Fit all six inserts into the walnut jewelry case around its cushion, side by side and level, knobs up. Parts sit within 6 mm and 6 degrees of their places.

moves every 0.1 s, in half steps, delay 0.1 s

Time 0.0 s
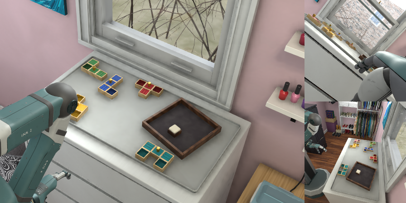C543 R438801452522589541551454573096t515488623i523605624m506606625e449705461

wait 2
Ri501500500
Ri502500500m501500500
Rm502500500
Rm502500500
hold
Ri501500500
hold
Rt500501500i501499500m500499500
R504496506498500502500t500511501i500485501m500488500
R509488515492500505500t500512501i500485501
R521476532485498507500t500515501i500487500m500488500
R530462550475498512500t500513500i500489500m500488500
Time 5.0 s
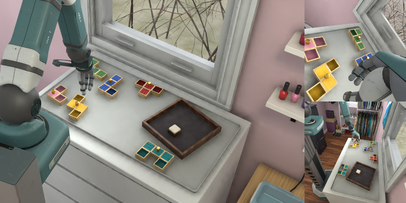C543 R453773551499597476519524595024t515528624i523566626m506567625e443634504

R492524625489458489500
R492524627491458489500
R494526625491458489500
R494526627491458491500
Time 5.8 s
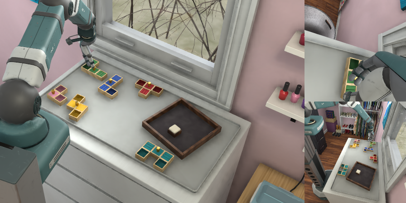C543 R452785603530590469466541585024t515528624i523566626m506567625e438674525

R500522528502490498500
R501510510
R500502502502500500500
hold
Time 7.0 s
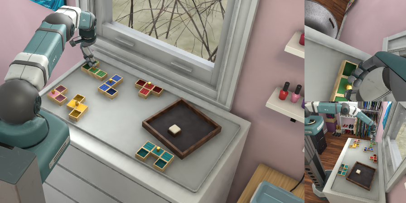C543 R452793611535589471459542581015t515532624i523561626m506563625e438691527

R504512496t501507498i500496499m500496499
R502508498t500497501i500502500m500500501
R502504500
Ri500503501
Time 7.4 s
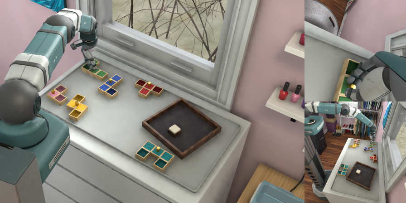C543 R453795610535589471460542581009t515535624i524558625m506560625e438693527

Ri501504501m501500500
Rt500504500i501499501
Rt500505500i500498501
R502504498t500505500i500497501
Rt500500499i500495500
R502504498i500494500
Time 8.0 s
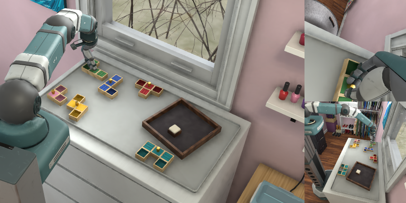C543 R453795610535589471460542581009t515534625i524557626m507561625e438693527

R502494498t500504499i500499499m499499499
R502480498500504500500t500509498i499499499m499497499
R500460494504516504500t501512497i499498498m499495498
R497450484507528508500t501508498i499498499m500496499
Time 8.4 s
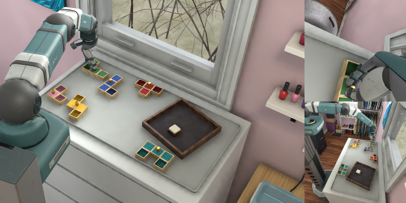C543 R453794610534589471461542582005t515537624i524553625m506560625e438691527

R496458476509544511500t501505499
R496478470513558515500t500504499
R498492480509542511500t499499502i501498501m500498501
R499498492
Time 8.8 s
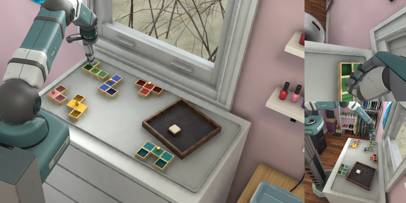C543 R452786605517594469486533593000t516543623i523553625m506557624e439674525

R500502498500502500500t500500501m500497501
Rm500496500
Rt500502500m500496500
Rt501503499i499497499m500500499
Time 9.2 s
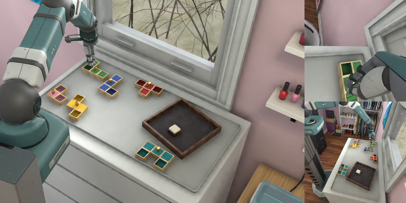C543 R451786604513594470491532594000t515542624i524552626m506554625e440672525

R500500502500498500500t501501500i499499500m500502500
R500502506500494498500t500494500i501506500m500508500
R501504510498490496500t500487500i501513500m500511500
R503506512498488496500t500486500i500514500m500511500
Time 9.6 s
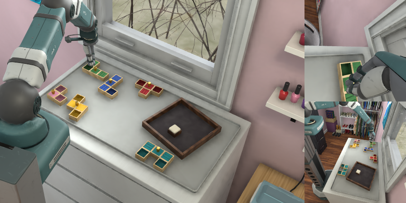C543 R451786605515594470490532594000t515541624i524552626m506555625e439673525

R503506516498484494500i499511500
R504508520498480494500
R504510520498482494500
R501510514498488496500
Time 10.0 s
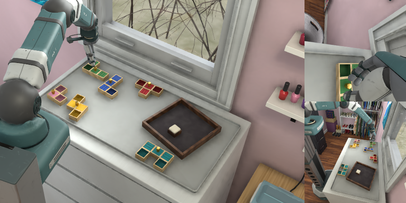C543 R452787608521593470480534592023t515528624i524566626m506566625e439678526

R501508508500492498500
R500504506500494498500
R500504504
hold
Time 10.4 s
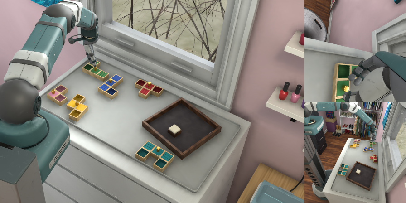C543 R453789611526592471474536590024t515528624i524566626m506566625e439683527

hold
hold
R502500498t500502500i500498500m500499500
R504510496t500505500i500494500m500496500
R506520496t500505500
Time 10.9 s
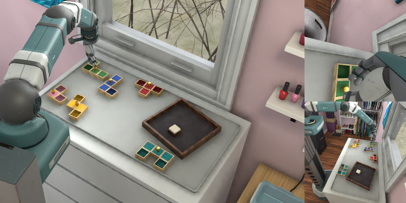C543 R453789611526592471474536590023t515528624i524566626m506566625e439684527

R508524495m500496500
R506522494t500504499i500497499m500499500
R504518494t500499500i500499500
R504512498t500501500m500499500
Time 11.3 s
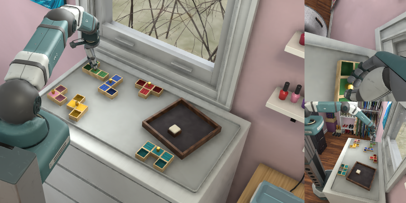C543 R454794610526592470474536590013t515533624i524560626m506562625e440687527

Rt500499500i500501500
R502502498500502500500
R502502498
R502502500500500500500i500502500
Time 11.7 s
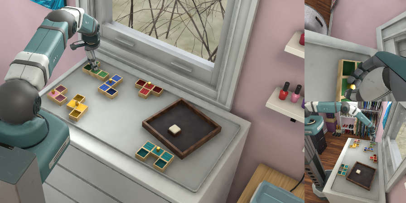C543 R454795609526592471474536590012t515533624i523559625m506561625e440688527

hold
Rt500504500i500497500m500496500
R500502500i501498501
Ri500498501m500495500
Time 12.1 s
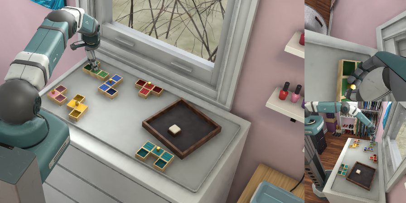C543 R455795609526592471474536590010t515534624i523558625m506559625e440688527

Rt500502499i500502500m500500499
Rt501506498i499501499m500498498
R502492498t501510497i499499499m500497498
R502478498500504500500t501506498i500499500m500498499
R500460498504514504500m500497499
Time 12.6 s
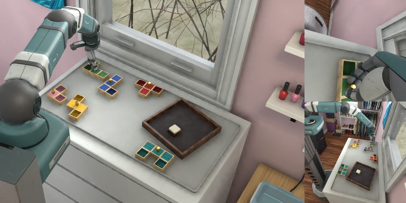C543 R454795609526592471474536590008t516535624i523558625m506559625e440687527

R500450496507526508500t500504499i500497499
R502458496509542513500m500496498
R501474492511554517500i499497499
R501488490514560521500t500505498i499497499m500495498
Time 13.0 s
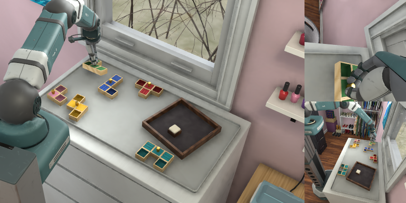C543 R454786609515595471490530595007t516537624i524558625m506559625e441677526

R501496490516562521500t500507498
R501504488516560523500
R501512488516554521500
R501522490511542517500i500497499
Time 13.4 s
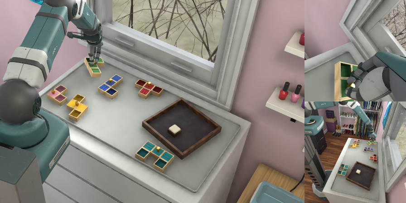C543 R453785607488597481530521593006t516537623i523557625m507558625e442669524

R502528494509528511500
R502532496504516506500
R500530498
R500522500500500500500
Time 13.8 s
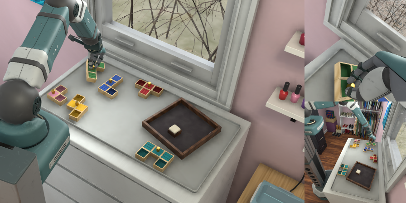C543 R453791606475597492549519585006t516537624i524557625m507558625e443671524

R500516500
hold
hold
hold
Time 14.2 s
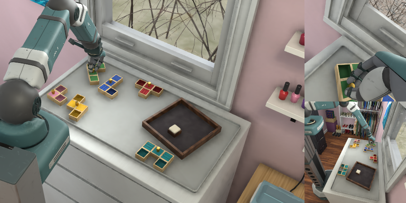C543 R453795606475597492549519585006t516536624i524557624m507558625e443674525

R500500500
Rt499506498i499498499m500497499
Rt500502500i500499500m500499500
R500498500t500499500i500501500m500501500
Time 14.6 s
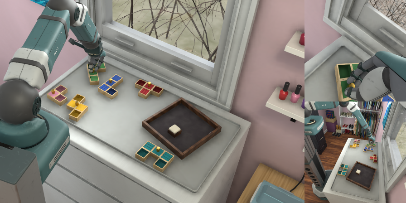C543 R453795606475597492549519585007t516536624i524557624m507558625e443674525

R502494500t500497500i500503500m500503500
R502490502t500495500i500505500m500506500
R500486500t500493500i500508500m500507500
R500482500
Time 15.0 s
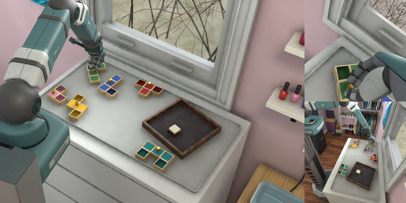C543 R453793606475597492549519585014t516532624i524561625m507562625e443673525

R500480500500498500500
R498480500498492496500i500501501
R496486502493476490500
R492496507489460483500t499500500
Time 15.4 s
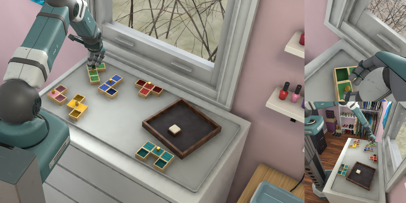C543 R453789606478597490545519587024t516528624i524566625m507566625e443670524

R490502507484446479500
R489500507482436475500
R486500505482432475500
R486502505482430477500i500501500
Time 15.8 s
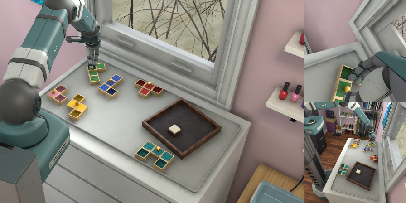C543 R452789607502597474509526596023t515527624i524566626m507566625e441673525

R488502503484432479500
R490500503487438483500
R492500501489454487500
R496500500493470492500
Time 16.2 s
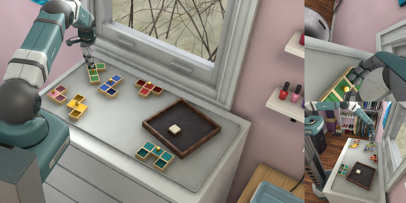C543 R451789607529591471468538587024t515527624i524567626m507566625e438679526

R498500500498486496500
R500500500
hold
hold
R504512496t500505500i500494500m500496500
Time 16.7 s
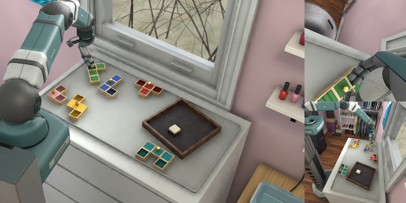C543 R450789607534590472461540583024t515527624i524567626m507566625e437681527

R508522493500502500500
R510526493m500496500
R508522495500502500500m500499500
R506518496t501505499i499497499m500498500
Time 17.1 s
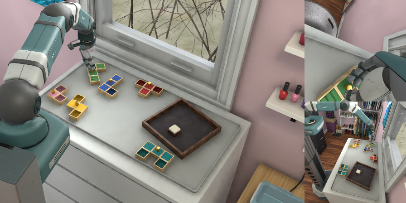C543 R452793606534590472462540583015t515532624i524561626m507562625e438683527

R504514496t500501499i500498499m500499500
Rt501505499i499496499m500498499
R502504498t500505498m500498499
Rt501507498
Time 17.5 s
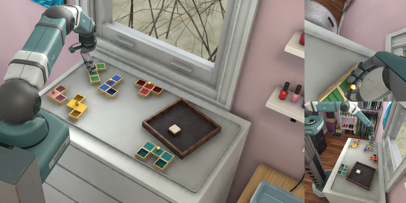C543 R452795606534590472462540583010t515534624i523558625m507561624e438685527

Rt501507498i500497499m499497499
Rt501508498
hold
R502504500
R502504500
hold
R502494498
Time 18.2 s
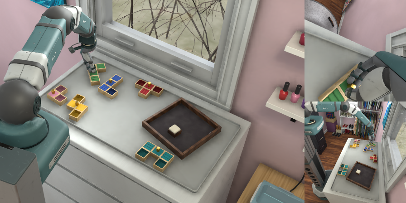C543 R452796606534590472462540583008t516535623i524557624m506559624e438685527

R502482498
R502462500t500505499
R500446500t499503499i499498500
R502436498
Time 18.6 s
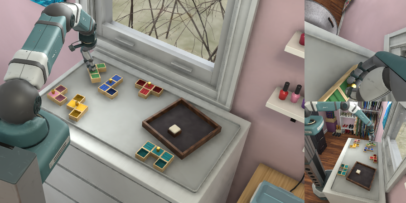C543 R453792606534590472462540583006t516537623i524557624m506560624e439681527

R506438496500502500500
R525452486502510502500t500504499m501497499
R548470474502516502500t500505499i500498500m501496499
R573486458504524502500t500506498i500497499
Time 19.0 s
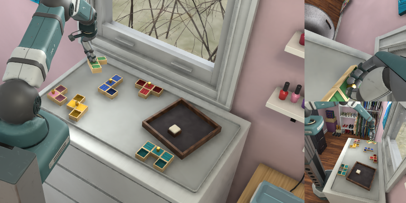C543 R455780604532590471465539585006t515537623i523556625m506560624e439670524

R590496449508530501500m500495498
R596498444508532501500t500507498i499497499m499494498
R598498442508534501500
R598500442508534501500
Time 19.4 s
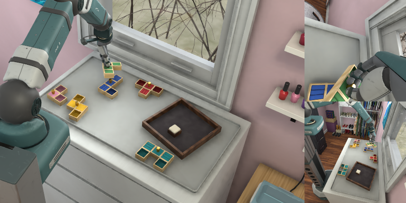C543 R472778594525592470483535592005t515537623i524556625m507560625e449661520

R600500442508534501500
R600498440508534501500
R600498440508534501500
R600498440510534501500
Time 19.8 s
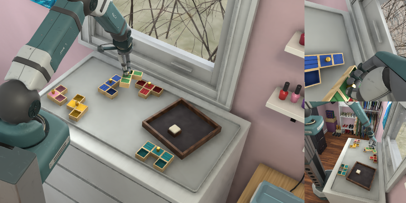C543 R492778582516594471507528596005t515537623i523556625m506559625e459656513

R600500440510534501500
R600500440510534501500
R600500440510534499500
R600498440510534499500
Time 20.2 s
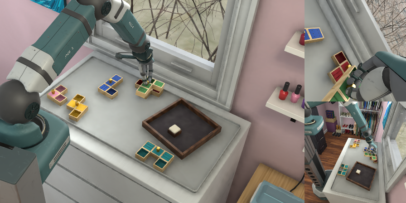C543 R513778569507597475531521592005t515537623i523556625m506559625e470655506

R597500438510534499500
R590504443508530499500
R578508450508526499500
R555516466506518498500
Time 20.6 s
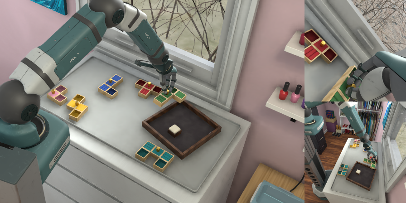C543 R533778557502598481553515583005t515537623i523556625m506559625e480656499

R531524482502508498500
R511524491500504500500
R504516498
hold
